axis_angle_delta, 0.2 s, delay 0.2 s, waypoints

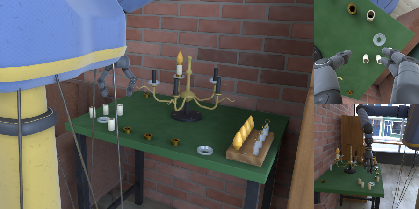R 488 136 133, 0 -1 -100, -50 87 0, 84, tips 0 -54 177, 15 52 178, -15 52 178. Base. Camera -544 -728 520, 80 51 -32, 54 -84 2

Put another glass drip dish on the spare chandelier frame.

position: -4.9 3.1 -5.3; rotation: 0.03 0.02 1.00 12.4; gripper: 8.4; thumb: 0.0 0.0 0.0; index: 0.0 0.0 0.0; middle: 0.0 0.1 0.0
base: -0.1 0.0 0.0
